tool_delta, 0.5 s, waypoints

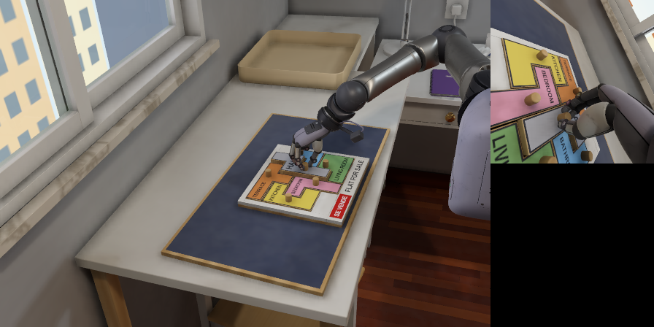R 93 727 1112, -7 99 9, -99 -6 -12, 8, tips 13 29 104, 20 48 105, 6 49 106, -8 32 52. Base. Camera 786, -4 54 84, 100 7 0

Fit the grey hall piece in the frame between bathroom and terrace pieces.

R501500510500500500492t500510497i499496499m500494498r499500500
